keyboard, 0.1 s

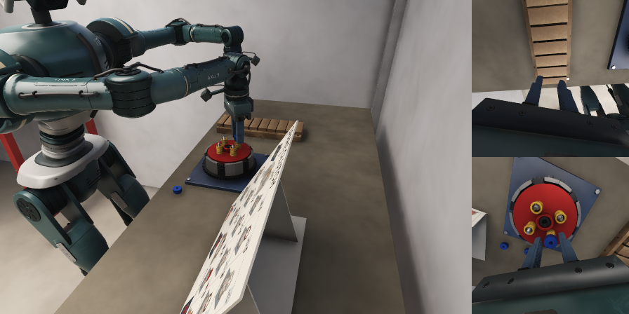R -6 418 805, 0 100 0, -30 0 95, 32. L -18 394 1094, 0 100 0, -56 0 -83, 30. Base. Camera 531, -2 52 85, 100 3 0

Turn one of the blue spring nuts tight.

R> q3
